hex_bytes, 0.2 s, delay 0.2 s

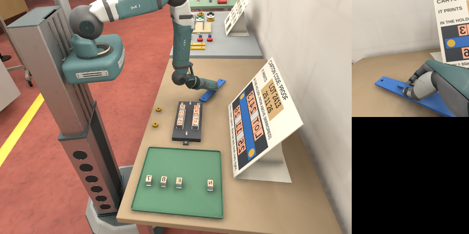R 168 643 1023, 34 66 67, 90 0 -45, 1, tips 16 36 124, 16 58 126, 7 45 63. Base. Camera 671, -3 63 77, 100 5 0

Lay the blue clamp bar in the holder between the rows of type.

7F87FC8028457377C7FFF800800800800800800800800800800800800
